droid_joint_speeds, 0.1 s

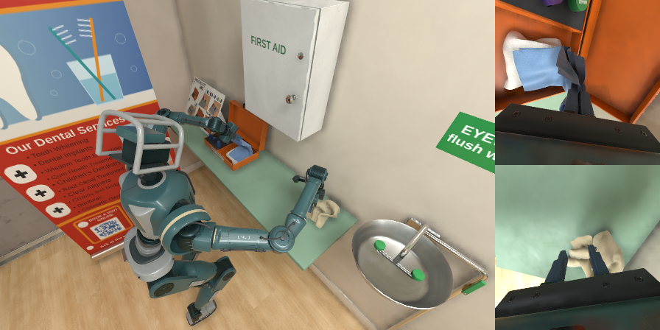R joints 80 41 -64 67 -105 106 -101, 569 -329 75, 0 0 -100, 84 55 0, 39. L joints 104 54 -97 112 61 -70 -25, 560 221 141, 68 0 -73, 73 0 68, 2. Torso joints 265. Base. Camera -4 -684 935, 41 60 -69, 81 -59 -4

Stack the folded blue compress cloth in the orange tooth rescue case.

[0.00, 0.00, 0.00, -0.01, 0.00, 0.00, 0.00, 0.64, -0.08, 0.10, -0.04, 0.26, -0.20, 0.00, 0.20, 1.00, 0.000, 0.000, 0.000, 0.00]
